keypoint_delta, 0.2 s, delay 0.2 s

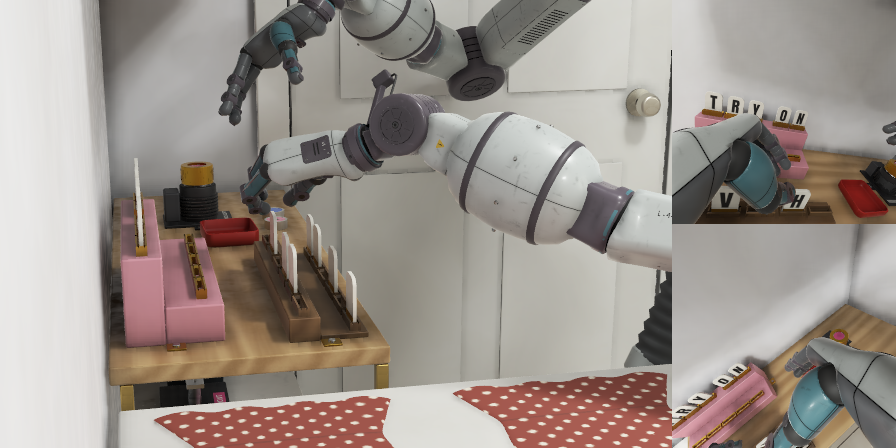R -119 220 1691, -10 65 -75, -77 43 47, 119, tips 21 -14 152, 30 130 154, 6 130 155. L -88 347 1510, -31 67 68, 94 9 34, 21, tips 21 -37 153, 29 -78 155, 6 -78 155. Base. Camera 482, 0 25 97, 100 1 0

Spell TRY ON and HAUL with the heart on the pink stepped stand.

R500500500t500500500i500500500 L499505504496500499504501503t500500500i500500500m500500500 B500500500
